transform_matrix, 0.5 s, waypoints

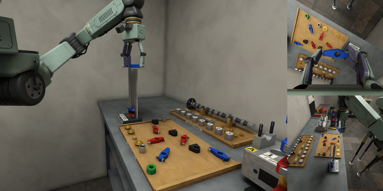R 600 -123 326, 0 -1 -100, -1 100 -1, 76. Base. Camera 138 -583 327, 73 65 -21, 66 -75 0
matrix: -1.000 -0.014 -0.003 0.600 -0.014 1.000 -0.008 -0.123 0.003 -0.008 -1.000 0.326; gripper: 0.076
base: 0.000 0.000 0.000

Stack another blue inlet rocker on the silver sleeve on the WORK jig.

matrix: -0.973 0.232 0.000 0.657 0.232 0.973 -0.003 0.005 0.000 -0.003 -1.000 0.340; gripper: 0.072
